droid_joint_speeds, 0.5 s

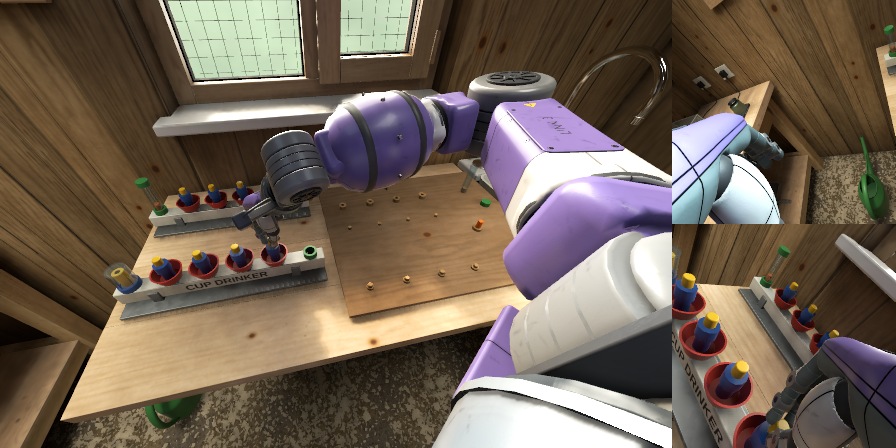R joints 118 62 -99 131 50 -72 77, 470 -185 123, 0 0 -100, 100 0 0, 5, tips 15 35 124, 24 53 125, 6 58 126, -10 43 56. L joints 126 89 -61 121 91 -92 32, 399 361 341, 0 0 -100, -100 0 0, 96, tips 15 12 123, 21 -106 124, 4 -106 125, -13 -107 122. Torso joints 428. Base. Head -44 44. Camera 146 -57 474, 52 -50 -69, -69 -72 0

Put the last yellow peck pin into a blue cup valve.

[-0.02, 0.00, 0.00, 0.00, -0.02, 0.00, 0.00, 1.00, -0.001, 0.007, -0.004, 0.000, -0.002, -0.001, 0.000, -0.003, -0.001, 0.000, 0.000, 0.000, 0.00, 0.00, 0.00, 0.00, 0.00, 0.00, 0.00, 0.00, 0.000, 0.000, 0.000, 0.000, 0.000, 0.000, 0.000, 0.000, 0.000, 0.000, 0.000, 0.000, 0.000, 0.000, 0.000, 0.000, 0.00, 0.00]
